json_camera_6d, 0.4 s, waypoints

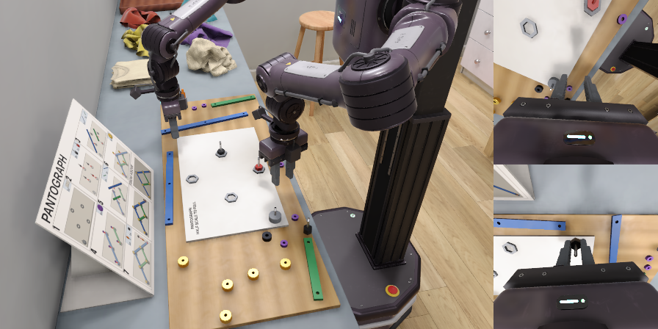R -216 -98 1220, 3 77 64, -27 -60 75, 18. L 89 30 1010, 3 77 64, 82 -38 42, 33. Base. Camera 1541, -3 -77 -63
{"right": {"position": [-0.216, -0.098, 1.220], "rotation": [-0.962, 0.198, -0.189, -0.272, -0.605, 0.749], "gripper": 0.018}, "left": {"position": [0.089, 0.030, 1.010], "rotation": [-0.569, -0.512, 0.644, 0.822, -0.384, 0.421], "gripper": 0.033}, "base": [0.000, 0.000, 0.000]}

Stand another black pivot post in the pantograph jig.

{"right": {"position": [-0.171, -0.026, 1.131], "rotation": [-0.977, 0.159, -0.142, -0.211, -0.618, 0.758], "gripper": 0.000}, "left": {"position": [0.137, 0.096, 0.937], "rotation": [-0.489, -0.538, 0.687, 0.872, -0.333, 0.359], "gripper": 0.033}, "base": [0.000, 0.000, 0.000]}
